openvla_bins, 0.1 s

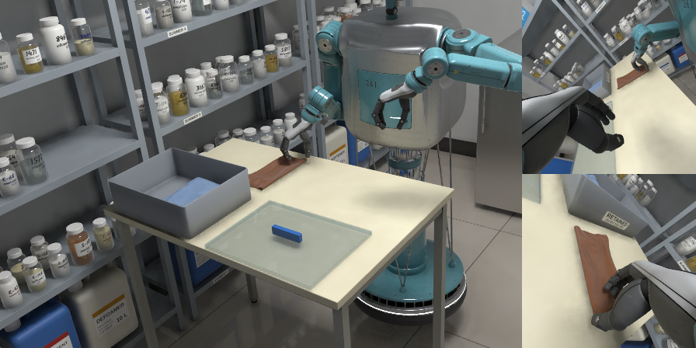R 134 -66 2185, 16 88 44, -99 14 8, 49, tips 15 15 125, 22 79 126, 4 79 126. L 376 -144 1763, 3 88 47, 94 13 -32, 30, tips 15 -24 125, 21 -69 126, 4 -69 126. Base. Camera 953, -12 -89 -44

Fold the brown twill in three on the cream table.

129 132 130 130 129 132 131 128 128 128 128 128 128 128 128 128 128 128 128 128 128 128 80 128 128 128 128 128 128 128 128 128 128 128 128
